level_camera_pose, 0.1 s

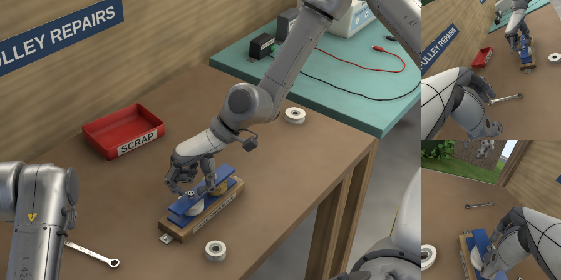R -35 783 819, -4 99 -14, -99 -5 -9, 12, tips 16 31 122, 18 71 123, 7 47 80, -11 44 71. L -250 680 605, 0 100 0, -8 0 -100, 47, tips 13 -19 134, 26 -82 135, 6 -82 135, -11 -44 71. Base. Camera 861, 0 61 79, 100 -1 0
R491696455496599486401495491012t500500500i500500500m500500500r500500500 L437670401500600500492500400047t500500500i500500500m500500500r500500500 B500500500

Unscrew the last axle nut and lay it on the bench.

R491695455496599486401494491011t500501500i500498500 L438670401500600500492500400047t500499499
